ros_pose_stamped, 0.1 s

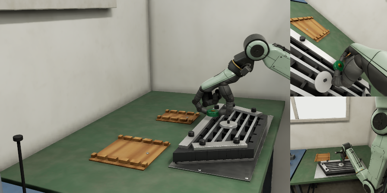R 515 79 65, 1 -1 -100, 99 -13 1, 21, tips 23 28 129, 23 83 131, 8 54 76, -13 52 67. Base. Camera 387 1175 417, 31 -92 -25, -95 -31 -4
pose: {position: {x: 0.5153, y: 0.0795, z: 0.0651}, orientation: {x: 0.753, y: 0.658, z: 0.002, w: 0.007}}
gripper: {position: 0.0213}
thumb: {thumb_x: 0.0227, thumb_y: 0.0282, thumb_z: 0.1287}
index: {index_x: 0.0226, index_y: 0.0833, index_z: 0.1306}
middle: {middle_x: 0.0082, middle_y: 0.0540, middle_z: 0.0761}
ring: {ring_x: -0.0133, ring_y: 0.0521, ring_z: 0.0674}
base: {forward: 0.0000, left: 0.0000, turn_left: 0.000}

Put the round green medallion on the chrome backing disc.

pose: {position: {x: 0.4751, y: 0.0997, z: 0.0673}, orientation: {x: 0.752, y: 0.659, z: -0.001, w: 0.001}}
gripper: {position: 0.0063}
thumb: {thumb_x: 0.0231, thumb_y: 0.0362, thumb_z: 0.1264}
index: {index_x: 0.0238, index_y: 0.0745, index_z: 0.1278}
middle: {middle_x: 0.0082, middle_y: 0.0535, middle_z: 0.0766}
ring: {ring_x: -0.0133, ring_y: 0.0522, ring_z: 0.0675}
base: {forward: -0.0001, left: 0.0000, turn_left: 0.000}
